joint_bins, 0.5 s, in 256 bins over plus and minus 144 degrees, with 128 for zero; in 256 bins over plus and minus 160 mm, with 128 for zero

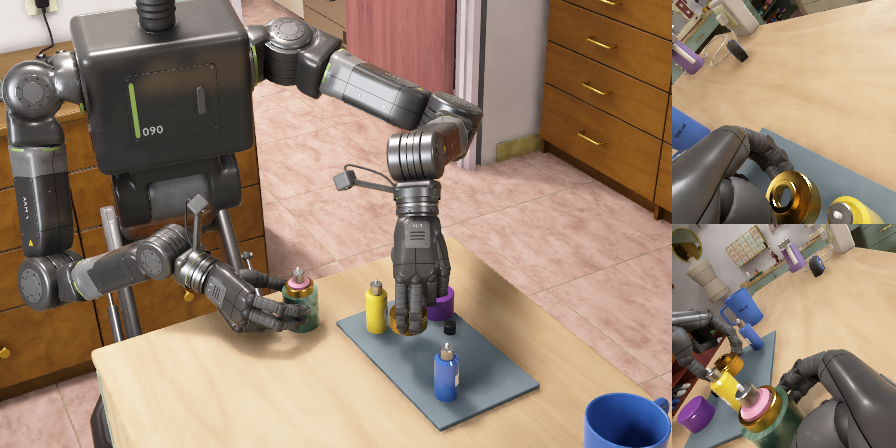R joints 27 8 -36 111 -164 45 -101, 510 94 39, 16 92 -35, 99 -17 0, 48, tips 15 12 125, 24 76 125, 6 75 125, -10 43 56, -22 42 51. L joints 76 43 -55 89 61 -71 18, 629 224 66, 0 -1 -100, -94 35 0, 47, tips 15 -14 125, 24 -76 125, 7 -76 125, -10 -40 60, -21 -40 54. Torso joints 178. Camera 1627 -186 841, -83 26 -50, 32 95 -4

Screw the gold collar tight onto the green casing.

128 128 128 128 128 128 128 89 128 128 128 128 128 128 128 128 128 128 128 128 128 128 128 134 123 127 141 119 107 158 86 128 127 127 128 128 128 128 128 128 127 127 125 127 127 125 128
